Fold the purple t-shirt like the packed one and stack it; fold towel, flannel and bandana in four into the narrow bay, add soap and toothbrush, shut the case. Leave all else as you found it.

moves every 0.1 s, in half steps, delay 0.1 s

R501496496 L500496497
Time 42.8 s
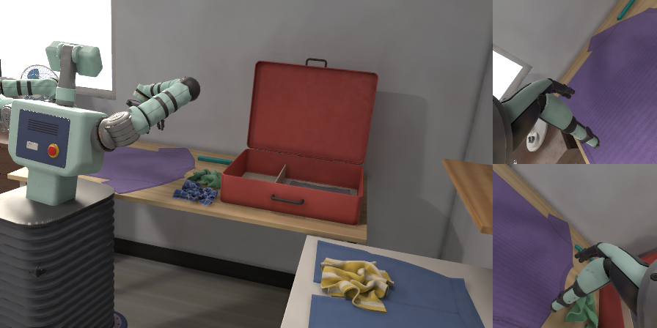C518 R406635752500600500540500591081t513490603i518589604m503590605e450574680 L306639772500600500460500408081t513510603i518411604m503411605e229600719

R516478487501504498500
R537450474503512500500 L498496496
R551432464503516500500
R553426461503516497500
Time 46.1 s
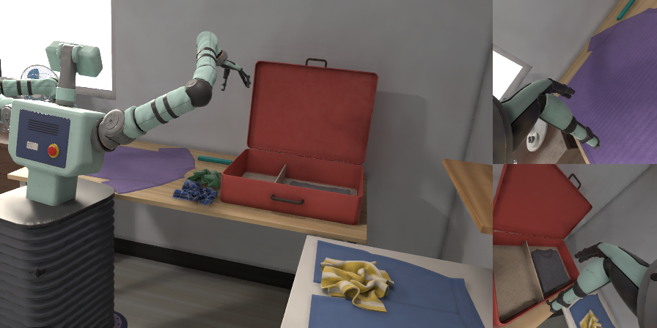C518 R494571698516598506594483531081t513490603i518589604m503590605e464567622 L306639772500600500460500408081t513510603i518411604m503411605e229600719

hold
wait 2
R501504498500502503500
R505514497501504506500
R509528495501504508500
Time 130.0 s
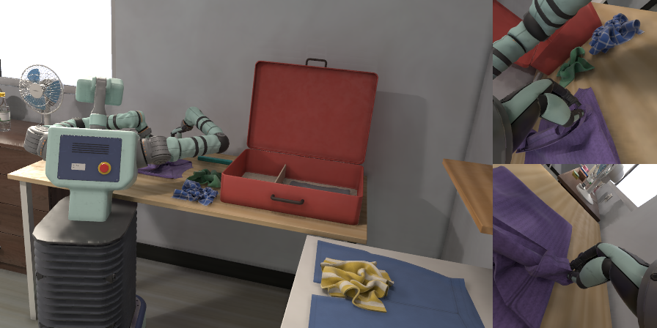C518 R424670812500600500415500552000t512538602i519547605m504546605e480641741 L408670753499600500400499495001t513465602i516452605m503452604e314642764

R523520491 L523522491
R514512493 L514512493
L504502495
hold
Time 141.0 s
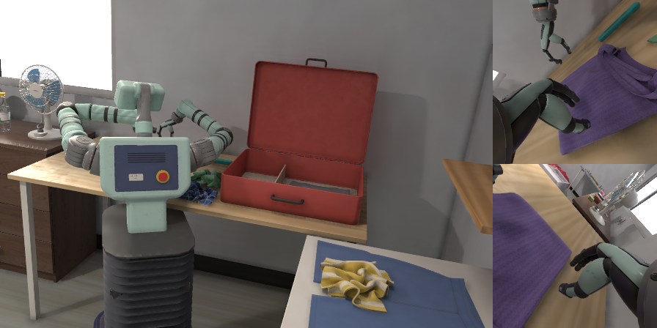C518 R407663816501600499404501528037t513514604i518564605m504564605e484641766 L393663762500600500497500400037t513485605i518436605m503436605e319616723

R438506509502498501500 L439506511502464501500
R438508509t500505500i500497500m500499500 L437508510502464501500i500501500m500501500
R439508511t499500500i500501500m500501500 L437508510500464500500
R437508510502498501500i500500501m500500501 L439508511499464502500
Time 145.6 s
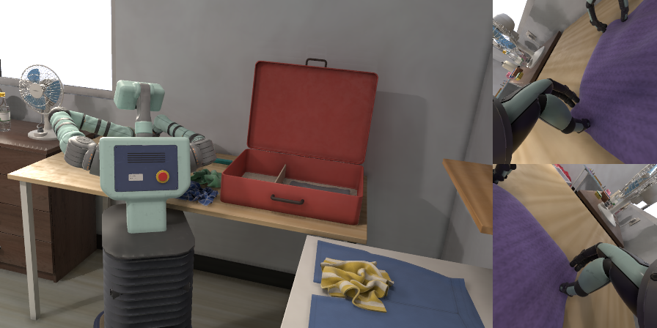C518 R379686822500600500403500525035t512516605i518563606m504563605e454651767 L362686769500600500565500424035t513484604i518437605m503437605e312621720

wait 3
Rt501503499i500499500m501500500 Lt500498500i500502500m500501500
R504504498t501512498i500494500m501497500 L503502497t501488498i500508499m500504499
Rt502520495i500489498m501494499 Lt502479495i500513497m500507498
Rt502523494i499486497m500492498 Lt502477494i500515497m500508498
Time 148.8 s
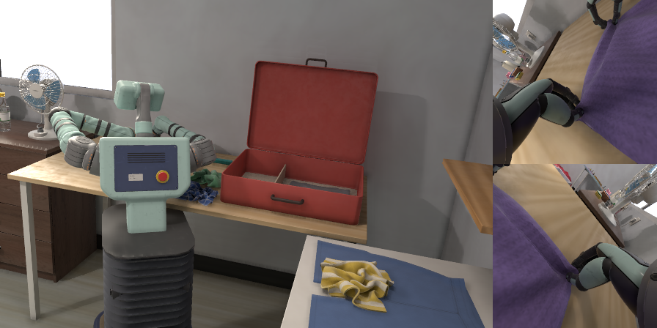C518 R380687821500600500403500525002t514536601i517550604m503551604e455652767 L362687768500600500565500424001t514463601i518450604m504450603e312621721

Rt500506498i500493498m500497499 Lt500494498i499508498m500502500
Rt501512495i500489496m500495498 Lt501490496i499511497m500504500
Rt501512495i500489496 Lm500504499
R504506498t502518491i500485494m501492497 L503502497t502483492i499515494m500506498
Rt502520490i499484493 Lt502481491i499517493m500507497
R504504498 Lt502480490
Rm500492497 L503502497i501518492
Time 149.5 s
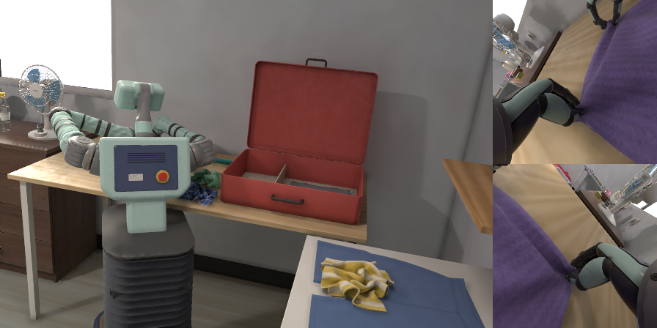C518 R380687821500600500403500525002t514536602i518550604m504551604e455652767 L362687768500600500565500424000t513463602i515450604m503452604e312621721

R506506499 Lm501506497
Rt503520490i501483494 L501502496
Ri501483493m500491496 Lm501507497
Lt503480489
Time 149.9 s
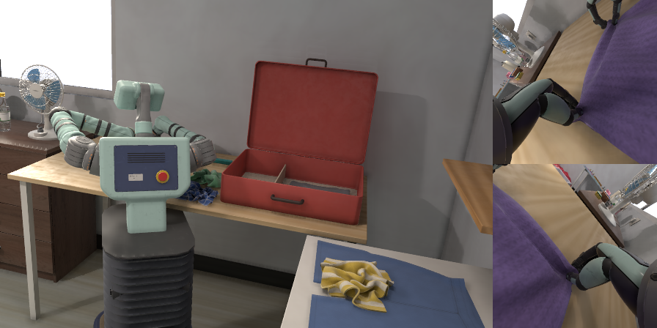C518 R380687821500600500403500525001t514536602i517550605m504551604e455652767 L362687768500600500565500424000t513463602i514450604m504452604e312621721

Rt502521489 L501500498
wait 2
R507494498 L505492497i503519492
R511484496 L509480495
R511476496i499482492 L512474495
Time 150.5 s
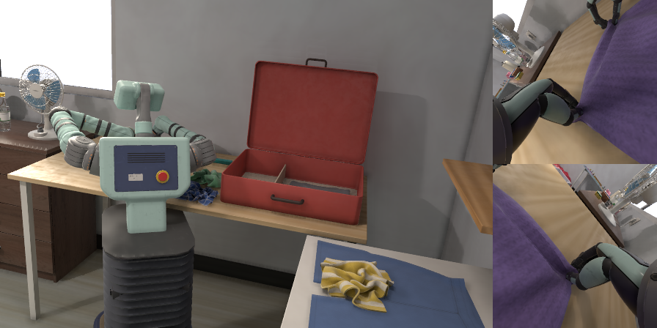C518 R380687821500600500403500525001t514536602i517550605m503550604e456652767 L363686768500600500565500424000t513463602i514450604m504453604e313620721

R512470495m501492497 L512470495
R511470493 L511472493
R509472495 L509472495
R508472496 L511474496
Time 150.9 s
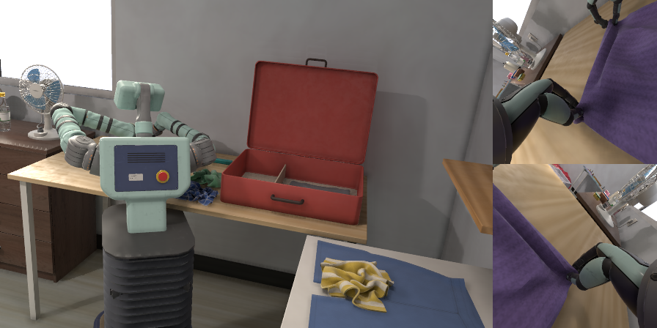C518 R382682821500600500403500525000t512536602i514550604m504548604e459649768 L365681767500600500565500424000t513463602i514450605m504453604e314616720

R508472496 L511474496
R509472495 L509474495
R509474495 L509476495
R504484495 L505484497
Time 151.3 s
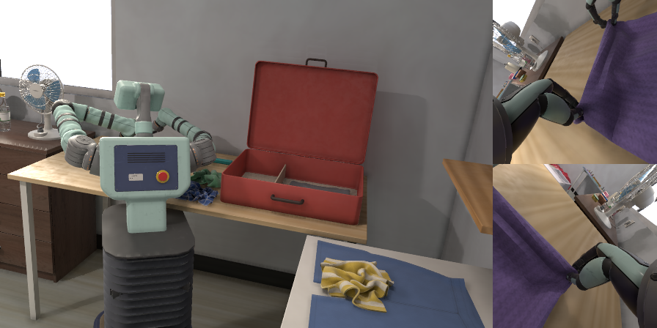C518 R384676820500600500403500525000t512536602i514550604m504548604e460647768 L367676767500600500565500424000t513463602i514451605m504453604e316612720

hold
hold
R501498498
hold
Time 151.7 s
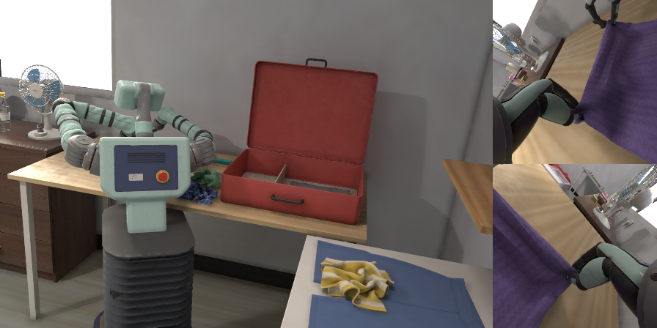C518 R385674820500600500403500525000t512536602i514550604m504548604e461646768 L368674767500600500565500424000t513463602i514451605m504453604e317611720

hold
R508478494 L509478495502500501500
R514460493502502501500 L516460493500500503500
R518452494502502504500 L519454493500500503500
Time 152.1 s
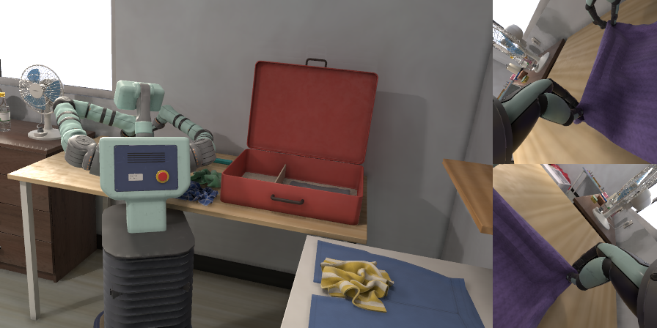C518 R386672820500600500403500525000t512536602i514550604m504548604e461645769 L369671766499600500565501424000t513463602i514451605m504453604e317610720

R519454493 L519454493500500503500
R516454493500500503500 L519454493500500503500
R515454494 L518456494500500503500
R516454493500500503500 L516456493e515482497
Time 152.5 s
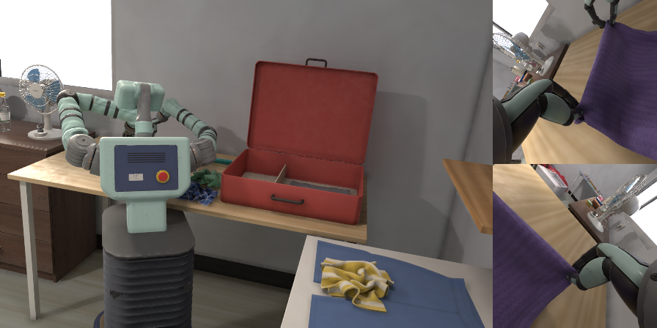C518 R389662819497600501403497526000t512536602i514550604m504548604e465641769 L373661765497600501565502424000t513463602i514451605m504453604e322602719

R516454493 L518454491500502503500e515484497
R516454493500502503500 L518454491502502504500e518482497
R516454493502502504500 L518454491
R518452491 L519454493502500501500
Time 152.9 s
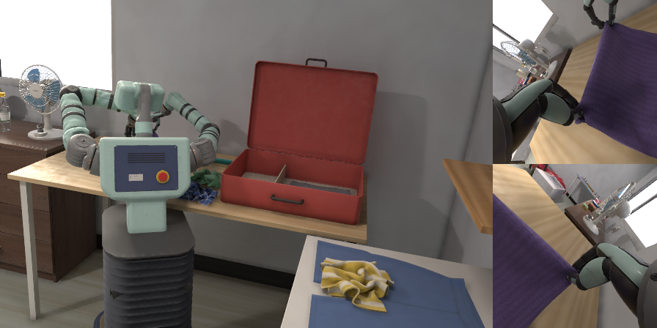C518 R393652818495600501404495526000t512536602i514550604m504548604e468637769 L377652764495600501564504423000t513463602i514451605m504453604e326596717

R516454493500500503500 L518454494500500503500
R515454494 L516456493500500503500
R516454493500502503500 L516456493502500504500
R516454493 L516454493
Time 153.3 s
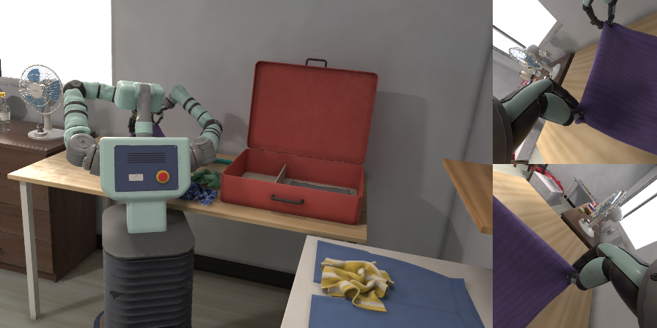C518 R396642817493600502404493527000t512536602i514550604m504548604e471633768 L381643763493600502564506423000t513463602i514451605m504453604e331590714

R516458493502500501500 L518456491502502501500
R508472494502500501500 L511474493
L501490496
hold
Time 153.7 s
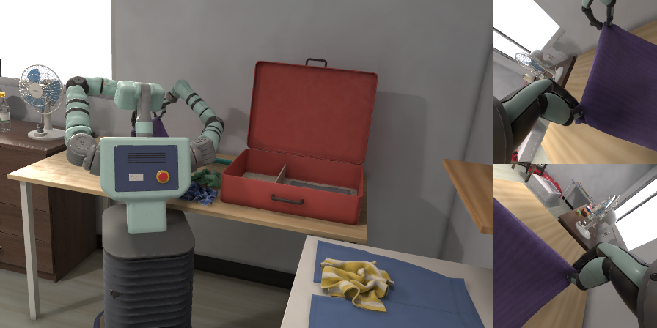C518 R399636816492600503404491527000t512536602i514550604m504548604e473629768 L384636762492600503563507423000t513463602i514451605m504453604e334585712

hold
R500496497
hold
hold
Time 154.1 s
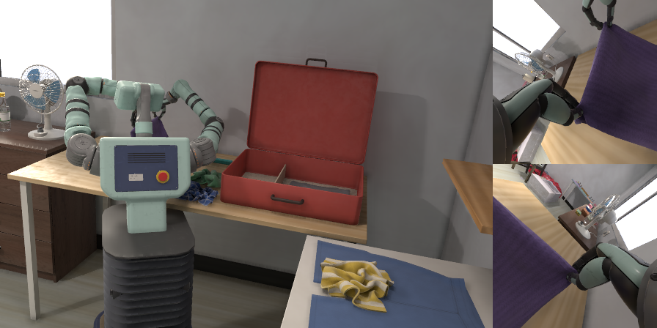C518 R399636816492600503404491527000t512536602i514550604m504548604e473629768 L384636762492600503563507423000t513463602i514451605m504453604e334585712

R497496497 L498496496
hold
hold
hold
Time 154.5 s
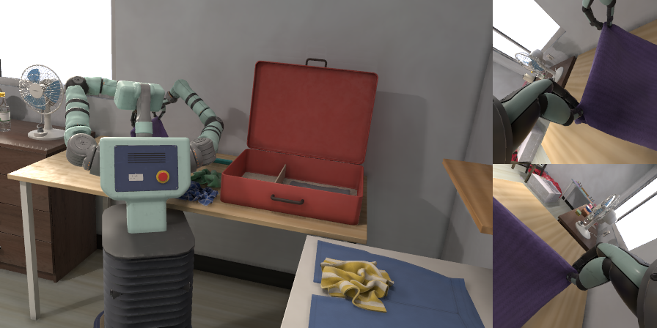C518 R399636816492600503404491527000t512536602i514550604m504548604e472629768 L384636762492600503563507423000t513463602i514451605m504453604e334585712

R501494496
R501482496e495488496 L499486494e508482491
R501464493502500501500e489472491 L501468493502500501500e519448471
R500448490e483458483 L502450488e525428464
R500442490503500500500e477450481 L502442488e525426464
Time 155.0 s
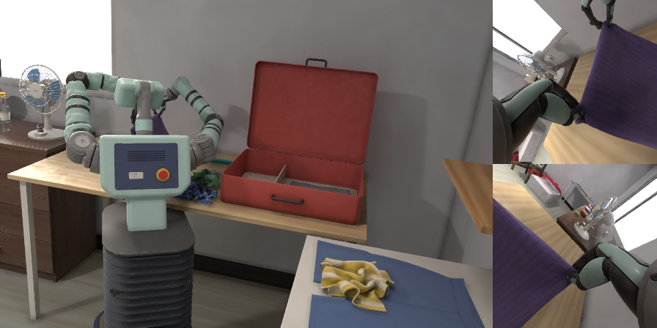C518 R399630816491600503404491527000t512536602i514550604m504548604e472626767 L384631762491600503563508423000t513463602i514451605m504453604e336579708

R501444493e474450481 L499446494e521436471
R500454500e474454481 L497456500500500500500e518448481
R497462503e476456482 L496462505e513454487
R497464500e477456481 L496462502e512456489
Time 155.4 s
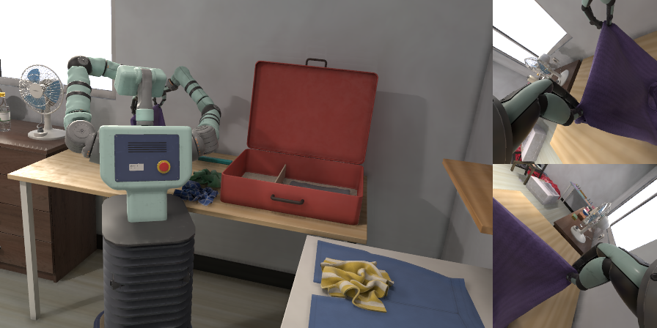C518 R399619815491600504404491527000t512536602i514550604m504548604e468614763 L384620761491600503563509423000t513463602i514451605m504453604e342563700

R500460497e477454481 L498462499e513454487
R500460497500500500500e473454480 L500460497e515456489
R498468499e468458482 L498468499e514462493
R499484502e473468483 L496484502498500499500e513468500
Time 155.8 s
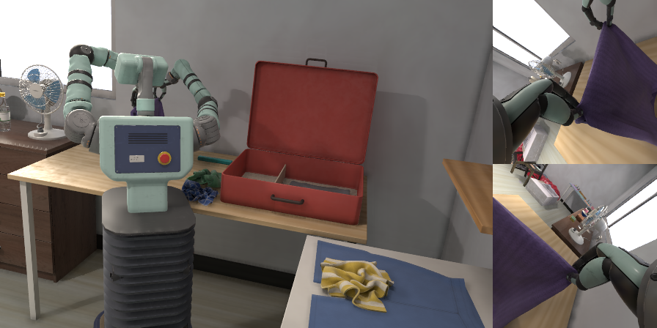C518 R399611816491600503404491526000t512536602i514550604m504548604e464604758 L384611761491600503563509423000t513463602i514451605m504453604e345552696

R499498502498502499500e479488491 L497498503e509486505
hold
R500500500
L498494499
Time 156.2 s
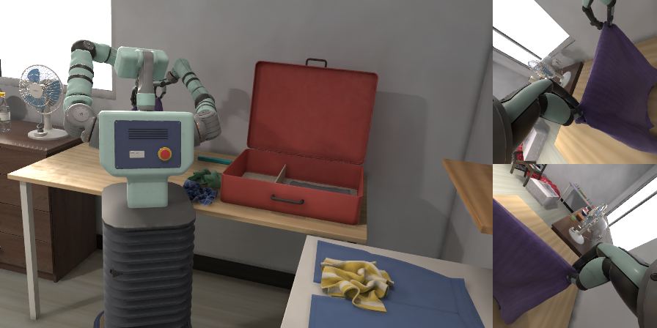C518 R399611816492600502404492527000t512536602i514550604m504548604e461601756 L384611762491600502563507423000t513463602i514451605m504453604e347548696

hold
hold
R507472488503502505500 L502474491502502504500
R514452483505504509500 L503452490504506508500
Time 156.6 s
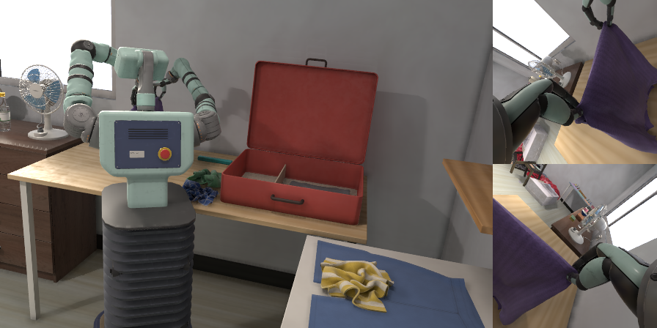C518 R399610816491600503404491527000t512536602i514550604m504548604e461601756 L384610762491600503563508423000t513463602i514451605m504453604e347548695

R518444481504506511500 L505444488504508511500
R518442481504508511500 L503444487504506511500
R517442480504506511500 L503446487504506511500
R515444482504506511500 L502446488504508511500e501494493
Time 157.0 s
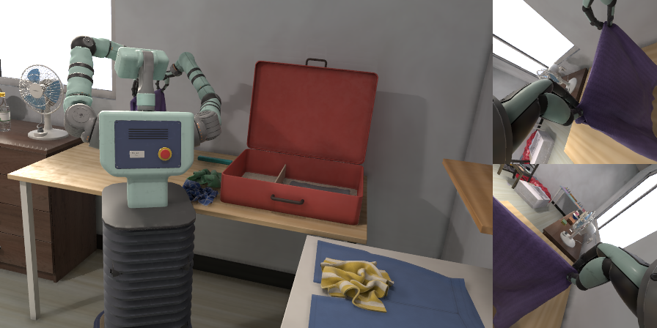C518 R402599813484598507407482532000t512536602i514550604m504548604e468600757 L384599760483598506558515420000t513463602i514451605m504453604e349544691

R516446484504506511500 L502446488504506511500e493500499
R515448482504508511500 L502448488504506511500e489504504
R513454475504512511500 L495456488505512509500e476506504
R511462471505516509500 L485464487506516508500e464506496
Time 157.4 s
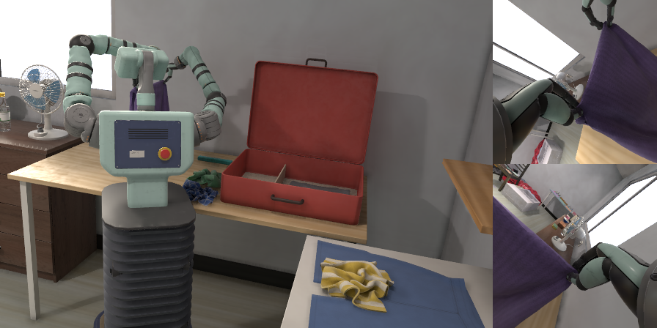C518 R406588810476596511411473536000t512536602i514550604m504548604e474598756 L385588759476596510552522417000t513463602i514451605m504454604e348543689

R508464465505516507500 L480466486506518508500
R507466464505516507500 L479466485504518508500
R508466465505518509500 L479466485505518507500
R510468466505518509500 L479466488506516508500
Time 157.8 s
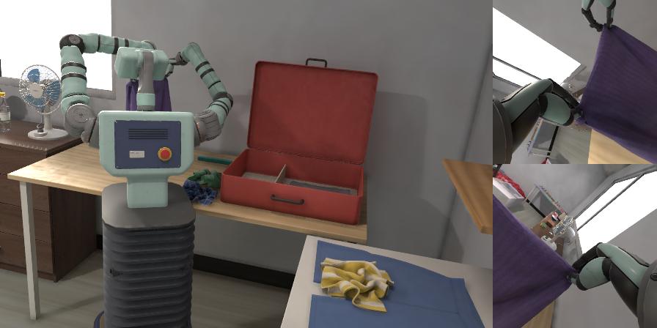C518 R408581803472594519418466546000t512536602i514550604m504548604e481598755 L381581756472594518538528412000t513463602i514450605m504454603e340543686

R510466466506516508500 L482466488506516508500
R508466468506516508500 L482466488506518508500
R508466468504518508500 L480466486505518509500
R508466465504518508500 L477468486505518509500
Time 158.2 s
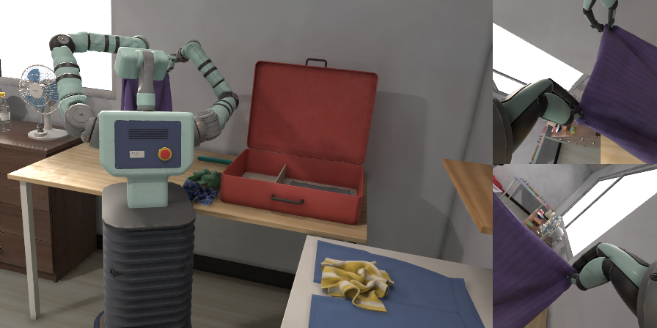C518 R410574797469591527427459555000t512536602i514550604m504549604e488596754 L376574755469591526524534409000t513463602i514450605m504454603e332543683

R508466465506518508500 L479468488505518507500
R510466466506518508500 L480468486505518507500
R510466466505516507500 L480466486506518508500
R507470470505516507500 L482470488506516508500
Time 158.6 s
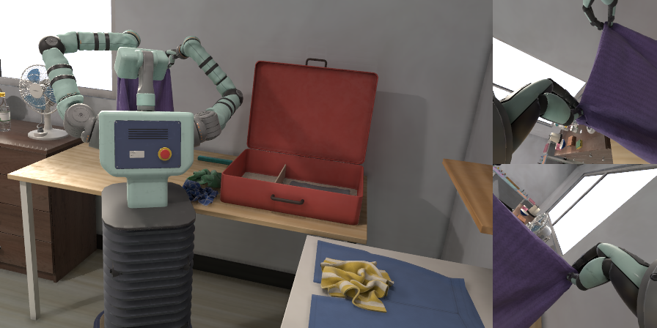C518 R412567790468588535439452563000t512536602i514550604m504549604e492592752 L372567753468588534509539408000t513463602i514450605m504454603e324546679

R504480480503510505500 L489480491
L497492495502502501500
Rm500492496
hold
